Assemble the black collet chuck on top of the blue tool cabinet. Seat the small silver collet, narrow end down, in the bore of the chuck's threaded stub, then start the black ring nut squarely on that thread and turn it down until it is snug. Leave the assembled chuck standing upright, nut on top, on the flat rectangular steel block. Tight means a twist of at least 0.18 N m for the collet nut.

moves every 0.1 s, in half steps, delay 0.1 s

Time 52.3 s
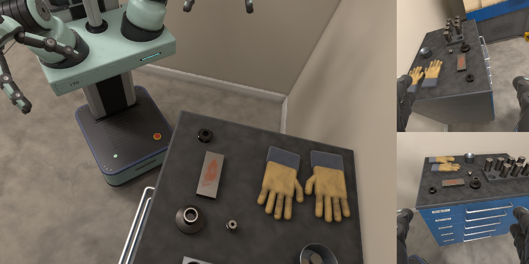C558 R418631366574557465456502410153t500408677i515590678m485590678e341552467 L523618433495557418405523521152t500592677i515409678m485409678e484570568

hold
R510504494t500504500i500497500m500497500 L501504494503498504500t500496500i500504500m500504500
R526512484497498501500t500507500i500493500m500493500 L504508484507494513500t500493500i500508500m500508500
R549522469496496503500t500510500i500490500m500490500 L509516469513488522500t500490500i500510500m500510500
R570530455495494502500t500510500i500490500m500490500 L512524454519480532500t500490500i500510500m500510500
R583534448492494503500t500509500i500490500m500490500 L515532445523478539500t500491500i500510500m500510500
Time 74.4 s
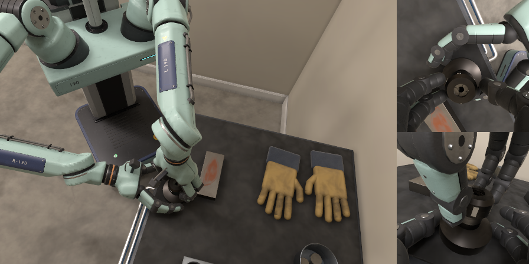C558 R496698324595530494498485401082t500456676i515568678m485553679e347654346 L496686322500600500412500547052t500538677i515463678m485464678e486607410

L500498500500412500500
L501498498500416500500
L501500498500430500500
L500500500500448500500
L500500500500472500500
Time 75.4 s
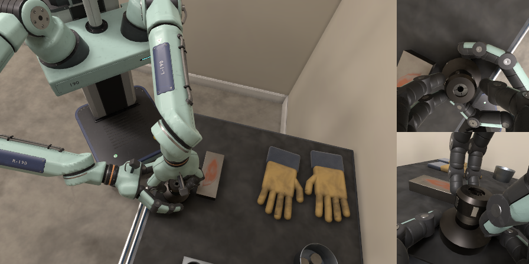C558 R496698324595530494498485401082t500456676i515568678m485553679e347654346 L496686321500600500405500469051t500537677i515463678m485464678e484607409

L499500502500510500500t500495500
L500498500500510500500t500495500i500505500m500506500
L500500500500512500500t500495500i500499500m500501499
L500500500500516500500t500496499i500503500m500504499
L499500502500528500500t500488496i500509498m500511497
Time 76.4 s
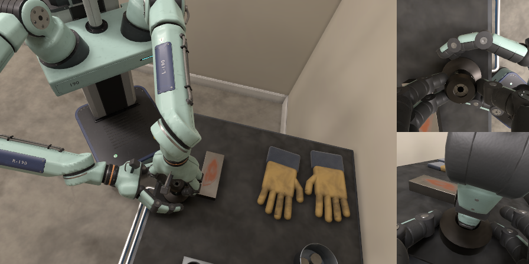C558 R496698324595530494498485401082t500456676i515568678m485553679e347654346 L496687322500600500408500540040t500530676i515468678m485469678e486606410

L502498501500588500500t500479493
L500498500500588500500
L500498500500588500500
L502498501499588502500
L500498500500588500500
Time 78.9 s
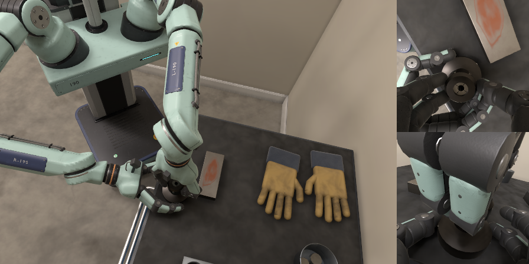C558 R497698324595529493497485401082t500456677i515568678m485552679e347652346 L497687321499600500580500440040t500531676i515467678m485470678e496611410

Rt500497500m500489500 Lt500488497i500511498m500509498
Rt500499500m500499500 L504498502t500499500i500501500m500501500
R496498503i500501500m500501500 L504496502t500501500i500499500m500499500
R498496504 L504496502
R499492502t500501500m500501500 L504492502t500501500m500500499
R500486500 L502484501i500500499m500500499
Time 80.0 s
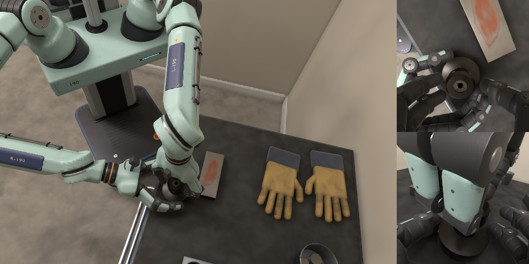C558 R497695324595530494498485401084t500454677i515568678m485553679e347651346 L497684321500600500580500440058t500540677i515458678m485461678e495610410

Rt500504500m500498499 L499492502
R498496499497500501500t500505500i500495500m500496499 L501472503i500502500
R496492498494498499500t500505500i500495500m500495500 L510452512
R496490498491496500500t500504500i500495500m500495500 L526440529499498502500
R495490497490496502500t500505500i500495500m500495500 L536446539498490508500
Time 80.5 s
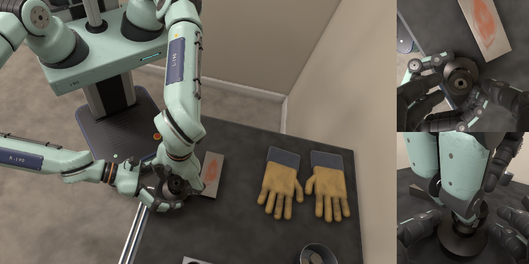C558 R496694323596529494499483402079t500454677i515561678m485549678e346652347 L499677323500600500580500440060t500542677i515459678m485459678e497604413

R495490497490498502500t500505500i500495500m500495500 L536462539493476519500
R496490498491498500500t500505500i500495500m500495500 L536476539490466529500
R496492498494498499500t500505500i500495500m500495500 L543476547488464532500
R498494499496498503500t500505500i500495500m500495500 L550470555488464532500
R502496501499498506500t500506500i500495500m500495500 L554466561487462534500e596460603
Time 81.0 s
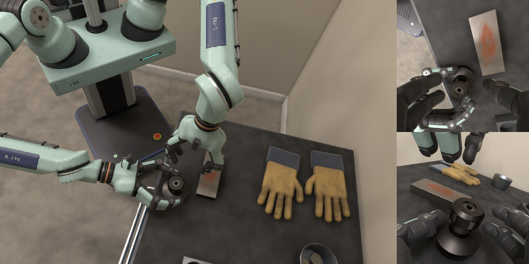C558 R495692322595529494501475403064t500462677i515554678m485542678e345650347 L509668334481598489591513461060t500542677i515459678m485459678e519590433

R504498502499500511500t500506500i500495500m500495500 L555468564489462535500e588468608
R503498499501500516500t500506500i500495500m500495500 L559470564489462535500
R503496499501500521500t500506500i500495500m500495500 L558470563488464532500
R500498500500500522500t500506500i500495500m500495500 L557470565488464532500
R502496501501500521500t500506500i500495500m500495500 L555470564488464532500
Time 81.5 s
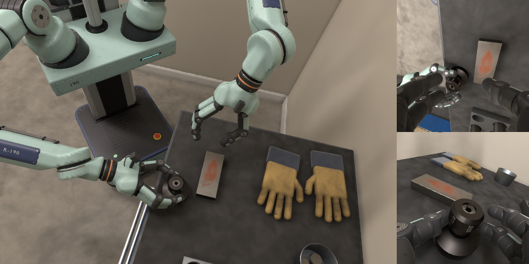C558 R496692323591542494505475403049t500470677i515547678m485535678e352631346 L523659351461587468592538491060t500542677i515459678m485459678e538581462

R501496498502500514500t500500499i500495500m500495500 L556470562488464532500
R500498496500500509500t500499499i500495500m500495500 L548472556489466530500
R499500497i500495500m500495500 L536480543493474523500
R500498500i500495500m500495500 L523488525494486515500
Ri500495500m500495500 L511496510
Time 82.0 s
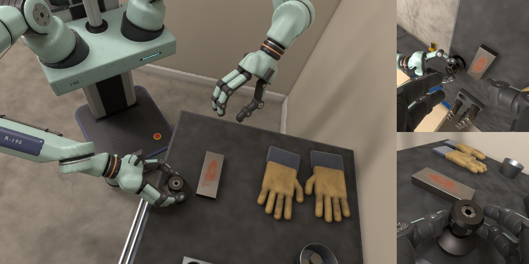C558 R496691323586550495508476403042t500470677i515540678m485528678e355624346 L535652365454572448580559512060t500542677i515459678m485459678e543578483

R500490500i500495500m500499500
R500476500i500495500m500501500 L500500500500500500500
R504458502i500499500m500498500
R514436507t500510497i500496499m500492498e510450512
R528438516t500521494i500490498m500482495e524448510
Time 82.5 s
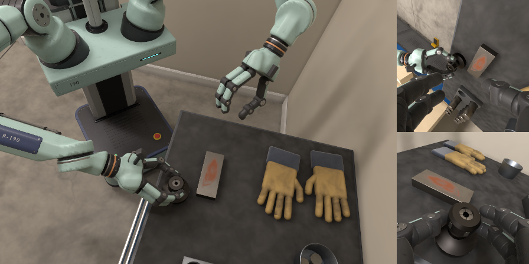C558 R496685323587550494507476403045t500466677i515535678m485531680e356618348 L536652365453571447578561512060t500542677i515459678m485459678e543578484

R552470526500496500500t500525491i500485496m500475492e545474500
R565496531500494500500t500518493i500485496e559492494
R568502530500494500500t500512496i500488497m500489497e565494495
R539500520500496500500t500488507i500506503m500508505e539496498
R512498508t500488508i500505504m500507506
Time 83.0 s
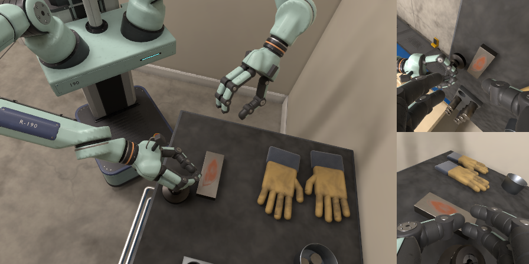C558 R509680329587550498511476403000t500493668i515519674m485508672e367614347 L536652365453571447578561512060t500542677i515459678m485459678e543578484

Rt500493506i500503503m500504504
Ri500498501m500498501
Rt500504500i500496500m500495500
Rt500504500i500496500m500495500
Rt500504500i500496500m500495500
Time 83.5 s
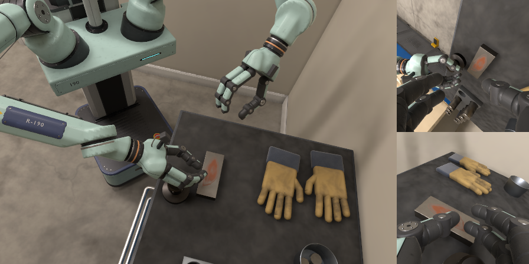C558 R511679330587550498512476404010t500484676i515522678m485512678e369614347 L536652365453571447578561512060t500542677i515459678m485459678e543578484

Rt500504500i500496500m500496500
Rt500504500i500496500
Rt500495500m500507500
R496498498t500491500i500502500m500512500
R491496495500502500500t500487500i500506500m500514500
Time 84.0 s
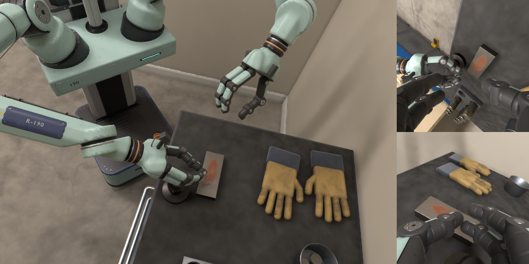C558 R511679330587550498512476404004t500487676i515516678m485510678e368614347 L536651365453571447578561512060t500542677i515459678m485459678e543578484

R487494495t500488500i500510500m500513500
R483492494500502500500t500488500i500511500m500512500
R477492488500504500500t500489500i500512500m500512500
R473492486500504500500t500489500i500512500m500512500
R469494486500504500500t500489500i500512500m500512500
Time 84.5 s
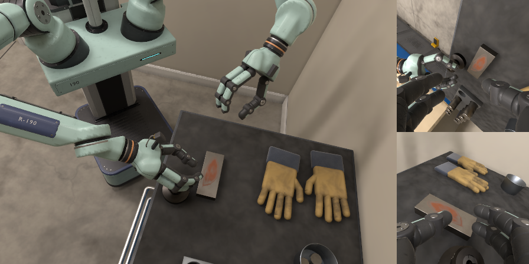C558 R507678328587550496509476403036t500470676i515528678m485528678e365612348 L536651365453571447578561512060t500542677i515459678m485459678e543578484

R467496485t500489500i500511500m500512500
R468498484t500491500i500509500m500510500
R472502485m500506500
R479502489
R484502492
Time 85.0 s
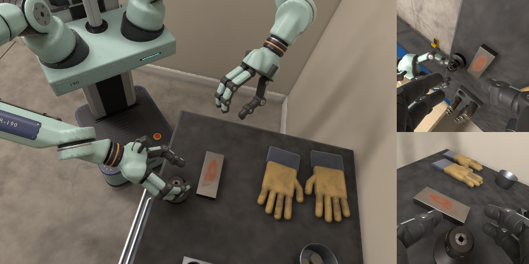C558 R499677324586550495508476403066t500455676i515543678m485543678e357614349 L536651365453571447578561512060t500542677i515459678m485459678e543578484

R488502494
R491504495
R496512498
R498524499
R498532499
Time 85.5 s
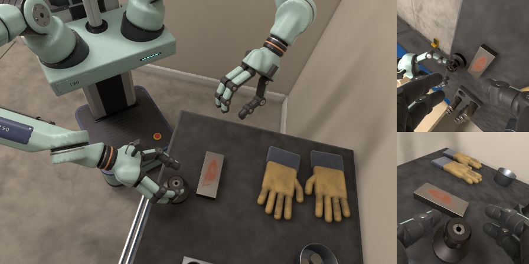C558 R496679323587550495508476403067t500455676i515544678m485544678e354617348 L536651365453571447578561512060t500542677i515459678m485459678e543578484

R500536500e509508496
R500538500e509510496
R500536500e507514495
R499532502e505516496
R499522502e502514496
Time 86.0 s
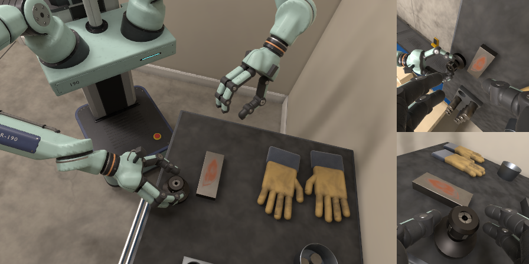C558 R495688323587550495508476403067t500455676i515544678m485544678e355621347 L536652365453571447578561512060t500542677i515459678m485459678e543578484

R499514502e501508498
R500504500e503500499
Re504496500
hold
hold
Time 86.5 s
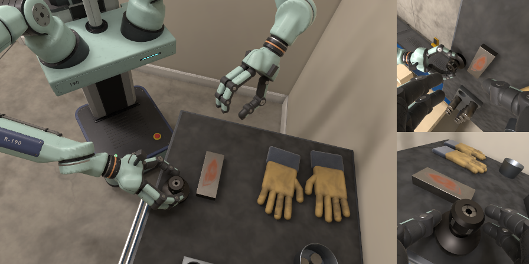C558 R495691323587550495508476403067t500455676i515544678m485544678e356623346 L536651365453571447579561512060t500542677i515459678m485459678e543578484

Rt500502500i500498500m500498500
Rt500505500i500495500m500495500
hold
Rt500505500i500495500m500495500
Rt500505500i500495500m500495500
Rt500505500m500495500
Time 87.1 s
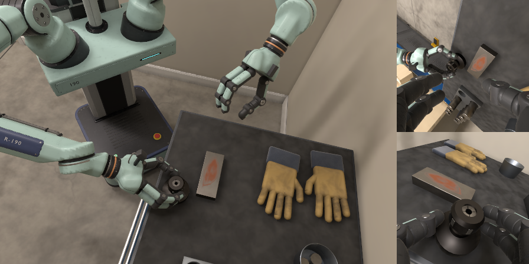C558 R495691323587550495508476403057t500460676i515539678m485539678e356623346 L536651365453571447578561512060t500542677i515459678m485459678e543578484

Rt500505500i500500501m500495500
Rt500505500i500501500m500495500
Rt500505500m500495500
Rt500505500m500495500
Rt500505500m500495500
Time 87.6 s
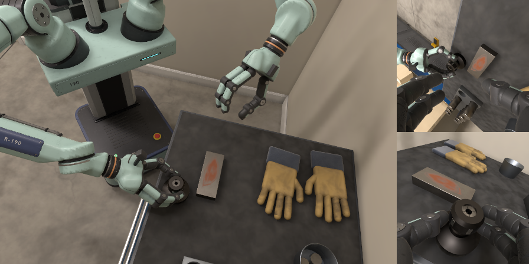C558 R495691323587550495508476403045t500468676i515539678m485532678e356623346 L536651365453571447578561512060t500542677i515459678m485459678e543578484

Rt500505500m500495500
Rt500505500m500495500
Rt500501500m500499500
Rt500508497i500493499m500494498
Rt500516494i500487497m500488496
Rt500521492i500483497m500483495
Rm500484495
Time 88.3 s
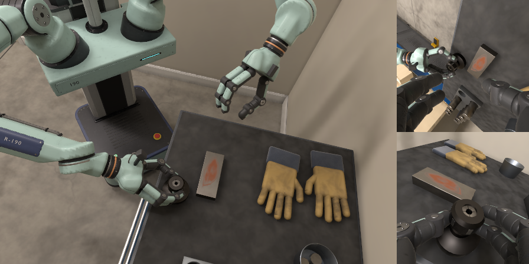C558 R496691323587550495508476403036t500473676i515537677m485526678e356623346 L536651365453571447578561512060t500542677i515459678m485459678e543578484

Rt500521493i500484497m500484495
hold
hold
Rm500484495
hold
hold
R498498499
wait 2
R498490499
R498478499
R498460499
R504444502
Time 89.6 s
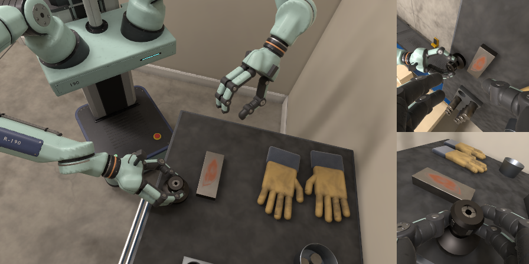C558 R495691323586551495508477403036t500473676i515535678m485526678e355622347 L536652365453571447578561512060t500542677i515459678m485459678e543578484

R520440510
R535442520498498499500
R552462526500496500500
R561482531500494500500 L499500502
R564494533500494500500
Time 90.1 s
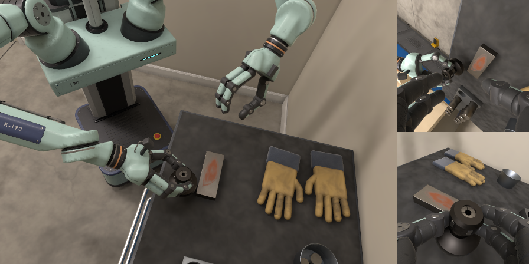C558 R504679327586551497510477403036t500473676i515535678m485526678e364614348 L536651365453571447578561512060t500542677i515459678m485459678e543578484

R563494530498496499500
R561494531498494499500 L499498502
R554498530
R536508521498498499500
R519514512
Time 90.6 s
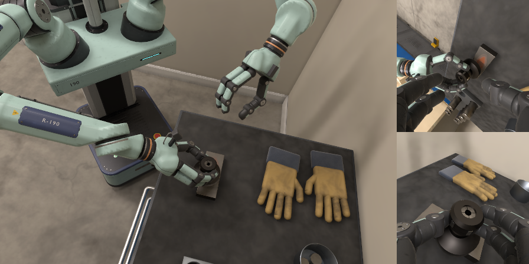C558 R519681334586551501515477404036t500473676i515535678m485526678e377614347 L536652365453571447578561512060t500542677i515459678m485459678e543578484

R504516505
R497510501501500498500
R496502500
hold
hold
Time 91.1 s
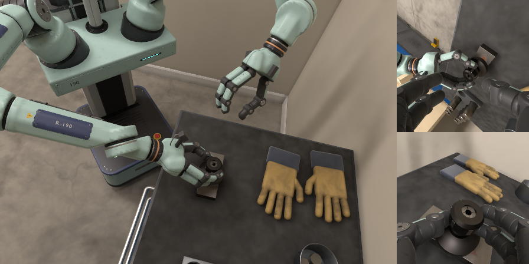C558 R522685335587550501515477404036t500473676i515536678m485526678e380617346 L536652365453571447578561512060t500542677i515459678m485459678e543578483

R499504502t500516494i500489497m500488496
R497506501t500505498i500496499m500496499
Rt500499500i500501500m500501500
R495504502
R490504502t500499500
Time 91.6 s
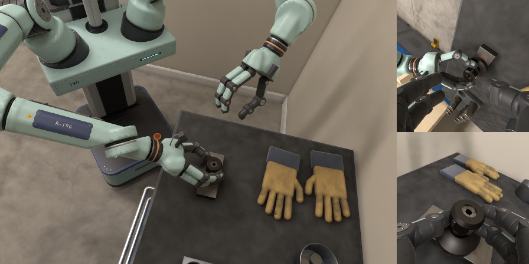C558 R522685335587550501514477404038t500472676i515537678m485527678e380617346 L536651365453571447578561512060t500542677i515459678m485459678e543578483

R486504502t500499500i500500499m500501500
R470500502t500497500i500501500m500502500
R451494504t500491500i500504500m500509500
R425482506t500488500i500506499m500511500
R406470508t500487500i500511499m500513500e408476513
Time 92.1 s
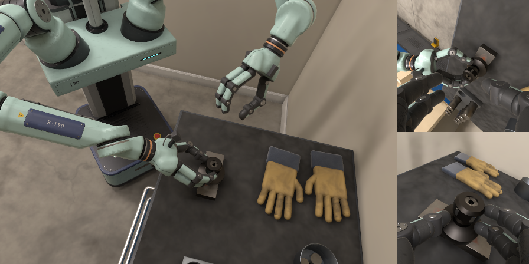C558 R516685336587550501514476404047t500468677i515543679m485531678e375616347 L536652365453571447578561512060t500542677i515459678m485459678e543578483

R402458506t500488500i500511500m500512500
R411450506t500491500m500509500
R430456505i500502500
R452468502i500499500
R477484502i500498500
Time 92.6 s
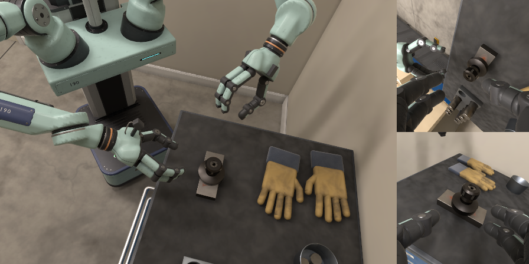C558 R493675337587550500514476404077t500451677i515554678m485547678e350609352 L536651365453571447578561512060t500542677i515459678m485459678e543578483

Ri500497500m500501500
Ri500497500
Ri500497500
Ri500497500
hold
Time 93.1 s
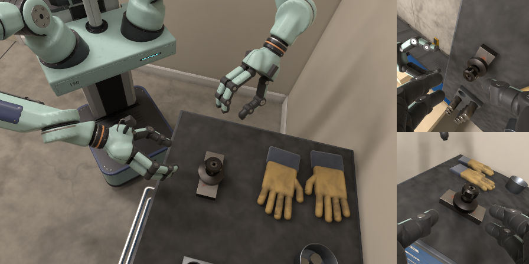C558 R490673338587550501515476404076t500451677i515550678m485548678e347610353 L536651365453571447578561512060t500542677i515459678m485459678e543578484

hold
hold
hold
hold
hold
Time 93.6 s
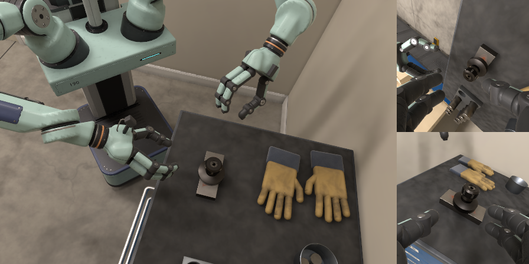C558 R490673337587550501515476404075t500451677i515549678m485548678e347610352 L536651365453571447578561512060t500542677i515459678m485459678e543578484

hold
hold
hold
hold
hold
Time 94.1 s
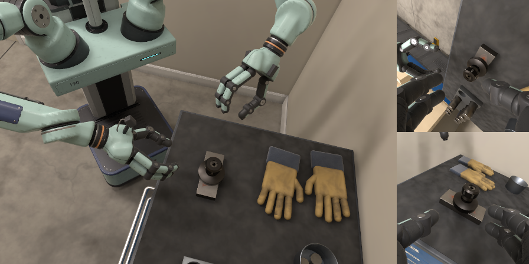C558 R490673337587550501515476404075t500451677i515549678m485548678e347610352 L536651365453571447578561512060t500542677i515459678m485459678e543578484

done
